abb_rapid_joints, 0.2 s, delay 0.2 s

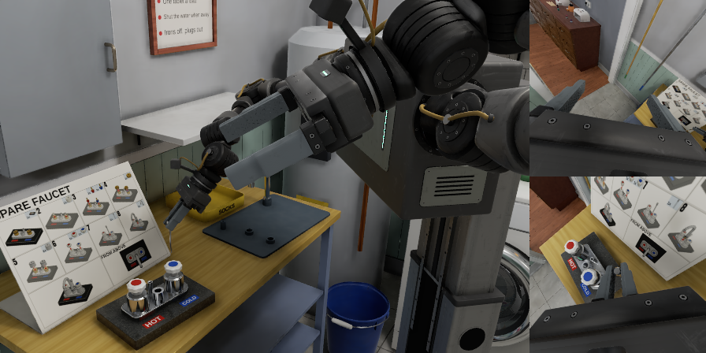R joints 51 56 -78 120 -36 -50 -75, 526 -273 177, 64 16 -75, 24 -97 0, 13. L joints 19 108 21 141 -62 -7 -31, 449 419 607, 87 -7 -48, -6 -100 4, 110. Torso joints 840. Base. Camera 509 860 758, -18 -91 -37, -98 19 2
T_ROB_R: MoveAbsJ [51.3,56.3,-77.6,120.0,-35.8,-50.5,-75.3], vmax, fine, tool0;
T_ROB_R: g_MoveTo 12.6;
T_ROB_L: MoveAbsJ [18.7,107.9,20.9,141.4,-61.7,-6.7,-31.4], vmax, fine, tool0;
T_ROB_L: g_MoveTo 110.0;
Set_torso [839.5];
Set_base [0.0,0.0,0.0];

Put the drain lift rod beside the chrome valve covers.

T_ROB_R: MoveAbsJ [53.2,52.6,-77.1,116.6,-37.0,-45.9,-79.3], vmax, fine, tool0;
T_ROB_R: g_MoveTo 0.4;
Set_base [0.1,-0.1,0.0];
